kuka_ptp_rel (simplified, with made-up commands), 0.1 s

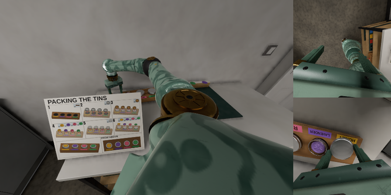R joints 92 65 -97 62 122 -95 -124, 499 -554 100, 1 0 -100, 51 86 1, 70. L joints 163 59 -137 119 158 -109 81, 360 309 329, 0 0 -100, 0 -100 0, 110. Torso joints 369. Base. Head -70 39. Camera 85 -81 536, 27 -73 -63, -94 -34 0

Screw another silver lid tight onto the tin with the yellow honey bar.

R: PTP_REL {A1 -0.43, A2 -1.21, A3 0.22, A4 -2.44, A5 0.22, A6 0.10, A7 -1.28}
R: GRIP(60.1)
